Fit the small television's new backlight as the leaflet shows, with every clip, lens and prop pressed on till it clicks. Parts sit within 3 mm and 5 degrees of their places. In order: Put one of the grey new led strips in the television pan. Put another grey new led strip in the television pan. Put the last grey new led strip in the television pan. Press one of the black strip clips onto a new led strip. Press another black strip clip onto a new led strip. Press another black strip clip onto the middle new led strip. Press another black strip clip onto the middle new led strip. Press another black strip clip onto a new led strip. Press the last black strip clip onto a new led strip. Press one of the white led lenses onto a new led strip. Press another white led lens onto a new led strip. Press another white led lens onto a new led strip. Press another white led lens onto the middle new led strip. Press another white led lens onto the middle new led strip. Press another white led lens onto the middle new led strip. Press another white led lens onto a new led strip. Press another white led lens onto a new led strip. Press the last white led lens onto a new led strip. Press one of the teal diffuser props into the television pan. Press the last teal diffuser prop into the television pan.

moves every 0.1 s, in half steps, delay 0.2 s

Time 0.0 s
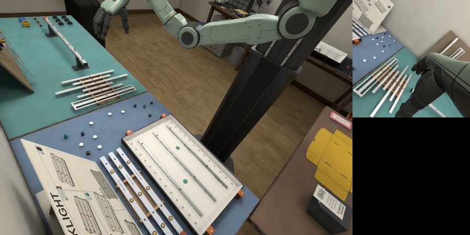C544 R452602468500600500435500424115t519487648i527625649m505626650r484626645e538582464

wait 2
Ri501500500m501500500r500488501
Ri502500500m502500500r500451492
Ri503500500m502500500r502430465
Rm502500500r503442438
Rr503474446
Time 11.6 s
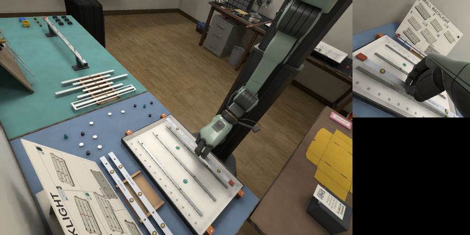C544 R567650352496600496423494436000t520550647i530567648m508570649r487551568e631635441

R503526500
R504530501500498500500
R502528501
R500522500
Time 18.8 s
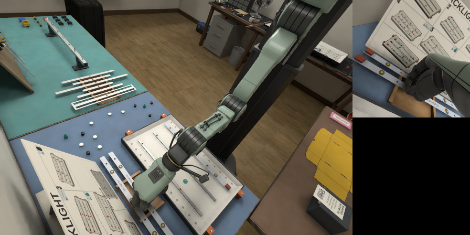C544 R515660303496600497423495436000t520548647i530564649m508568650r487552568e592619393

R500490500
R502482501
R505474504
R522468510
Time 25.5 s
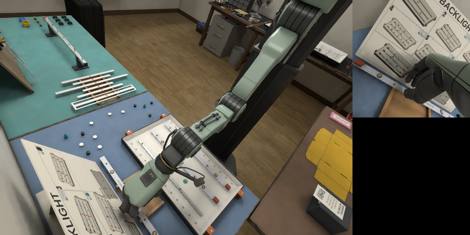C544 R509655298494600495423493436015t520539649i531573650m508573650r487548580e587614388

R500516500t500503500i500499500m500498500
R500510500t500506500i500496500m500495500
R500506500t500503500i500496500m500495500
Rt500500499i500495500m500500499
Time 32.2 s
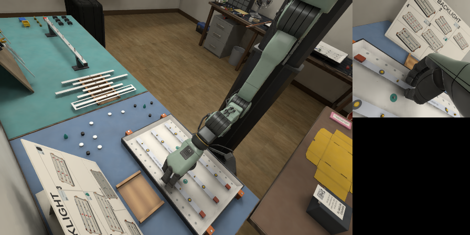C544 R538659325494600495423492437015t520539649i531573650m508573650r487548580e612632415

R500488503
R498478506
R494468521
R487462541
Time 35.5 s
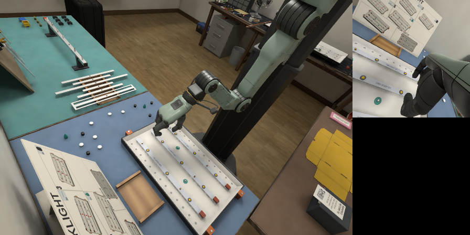C544 R525647371494600496415493449030t522522630i522589632m508553589r487548580e617635429

R477502579501512498500i501495500
R477502579503512500500i500495500
R477502582503514500500t500504500i500496500
R477502582503514500500t501496499i501497499r500500499
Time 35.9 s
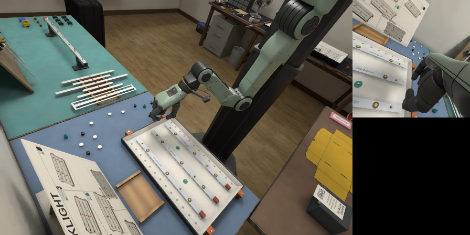C544 R520648388495600496410494457015t522533629i523580630m508553589r487548580e619635432

R477502579503512500500t500497500i500499500r500501500
R477502579503512500500t500501500i500499500
R477504579500512500500
R476506581500512500500t500504500
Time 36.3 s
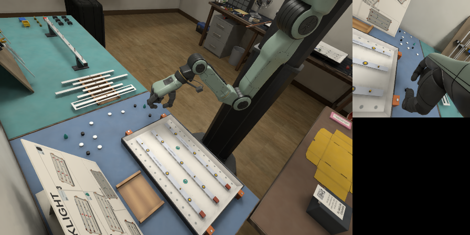C544 R515648407495600498406495466014t522531628i524577630m508553589r487548579e619635434

R477510579503514500500t500501499i500498499r500500499
R478520575503512500500t500501500i500500501r500499500
R481530567503508500500i500499500
R488538547t500503499i500497499m500500498r500500498
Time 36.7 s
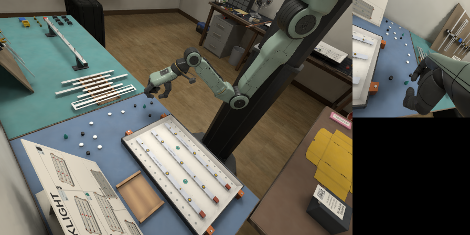C544 R510650424495600498403495475009t522536628i524575630m508553589r487549579e617635436

R491542526t500501500i500501500m499500500r500501500
R497536510m500500501r500500501
R502524501t500499501
R501512498
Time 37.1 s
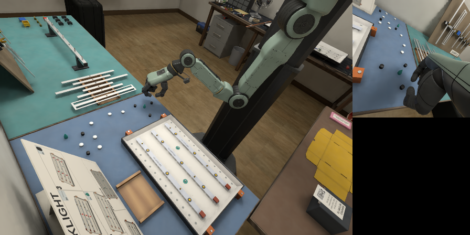C544 R508659434496600499403496477007t522537628i524575630m508553589r487549579e617635437

R500504500
R500500500
hold
R500502497
R498510490
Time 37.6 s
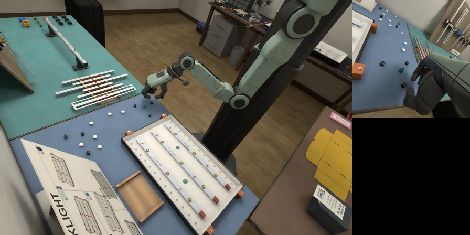C544 R508661434496600499403495477009t522537629i524576631m508553590r487548580e619635436

R494520485
R496526489
R499530494
R500524497
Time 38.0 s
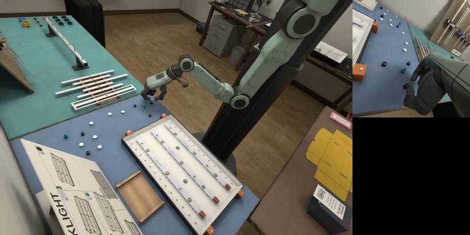C544 R507663432496600499403496477009t522536629i524577631m508553590r487548580e619635436

R500516500
hold
R500504500
hold
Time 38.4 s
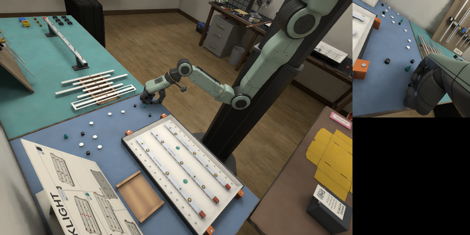C544 R507668431496600499403495477009t522537629i524577631m508553590r487548580e620635436

hold
R500500500
R500496500t500502500i500498500
Rt500505500i500495500
hold
Ri501495500
Ri501495500
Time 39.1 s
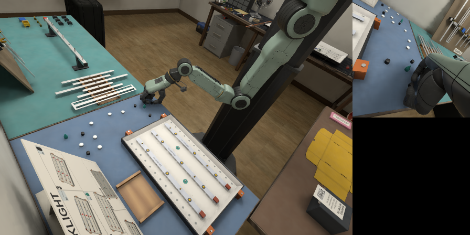C544 R507668431496600499403495477006t522539628i524575631m508553590r487548580e620635436

Rt500497500i500499500
Rt500499499i500499499m500500498r500500498
Rm500500496r500500497
Rt500503499i500497499r500500496
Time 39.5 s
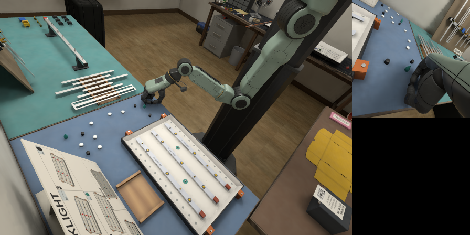C544 R507668431495600499403495477002t522540629i524570631m508553590r487548580e620635436

Rm500500496r500500497
Rm500500497r500501497
Rm500500497
Rr500501498
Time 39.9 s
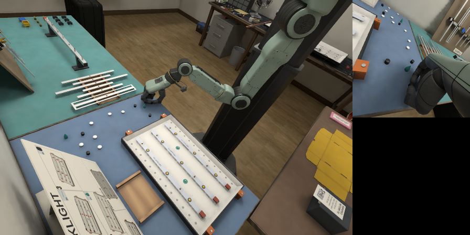C544 R507668431495600499403495477002t522540628i524569630m508553585r487548576e620635436

hold
hold
R500486500
R501470498500502500500
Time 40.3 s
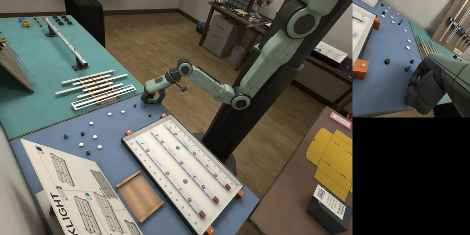C544 R507668431495600499403495477001t522540628i524569630m508553583r487549573e620635436

R509452489500508500500t501502500m500500501
R517440475500512500500r500500501
R533446452500516500500
R548460431498520499500
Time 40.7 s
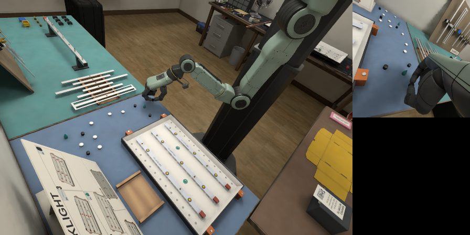C544 R508660429495600499402495481001t522540629i524569630m508553583r487550573e620635436

R557478423498520499500m500500501
R557490423501520498500
R553498425501518498500r500500501
R551502428498518499500
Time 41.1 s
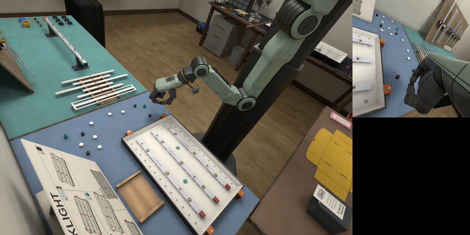C544 R519652415495600500400495496001t522540629i524569631m508553584r487550574e626635435

R548506431498516499500
R547510435498512499500
R538514446498508499500
R523518465
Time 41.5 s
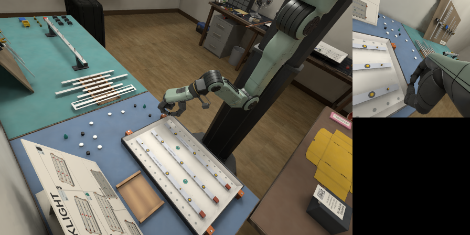C544 R530653399495600501401494510001t522540629i524569631m508553584r487550575e631635437

R511516483
R504508495
hold
hold
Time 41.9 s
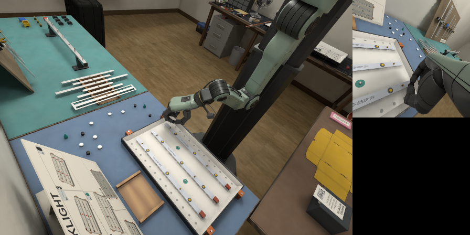C544 R535656392495600501401495512001t522540629i524569631m508553584r487550575e632635439

R495510493
R489520488r500500499
R489524488t500503498i500498499m500500499
R492524491i500497499m500500498r500500498
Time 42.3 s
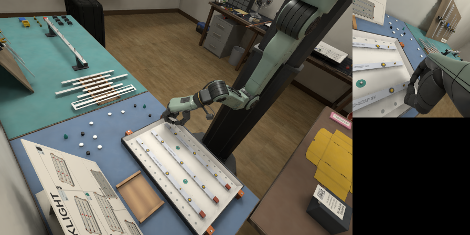C544 R534658391495600500401495512001t522540629i524569631m508553584r487550575e632635439

R497520495r500500498
R500516497m500500498
R500514500
R500510500
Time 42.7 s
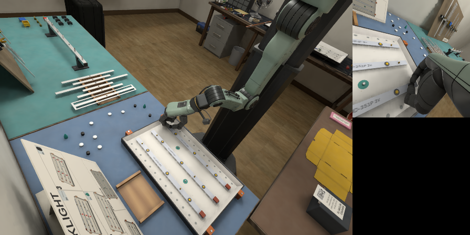C544 R533662390495600501401495512001t522541628i524569631m508553582r487550573e631635438

R500506500
hold
hold
R500502500t500501500i500499500
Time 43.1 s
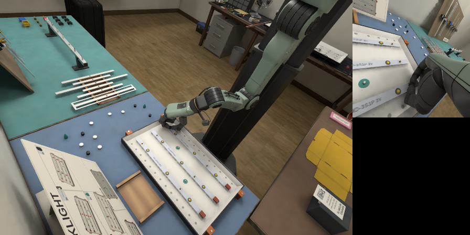C544 R532664390495600500401495512001t522541628i525568630m508553581r487550572e632635439

R500498500t500501500i500500501
Rt500499500i500501500
R500498500
R500496500t500499499i500501499
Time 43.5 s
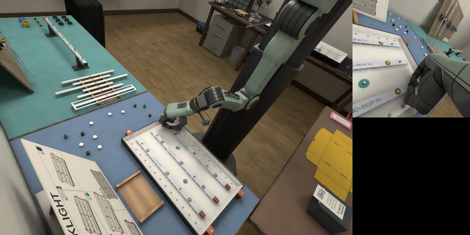C544 R532664390495600500401495512002t522540628i524569631m508553581r487550572e632635439

R500496500t500499500i500502500
R500496500t500495500i499506500
R500492500i499506500m500500504r500499503
R499482502500498500500t500498500m500500506r500499505
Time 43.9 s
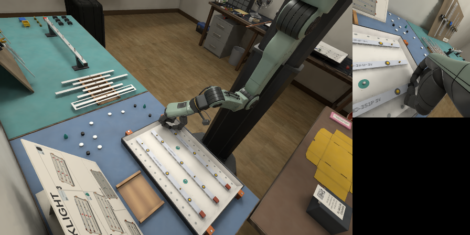C544 R533663390495600500401495512004t522539628i524571630m508553581r487550572e632635439

R494472501500494500500m500500506r500499506
R479470506500482500500t501501501m499500504
R464474512501468498500r500500502
R453482516500464500500
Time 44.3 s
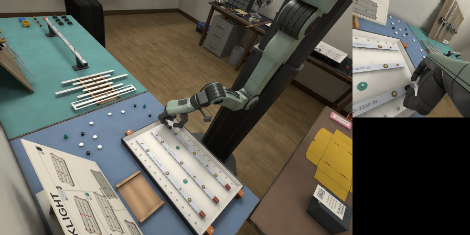C544 R531658390495600500400495508010t522536628i524576630m508552587r487548578e631635438

R449490518500464500500m500500501
R450498521500462500500
R450500521499462502500
R455500528499464502500
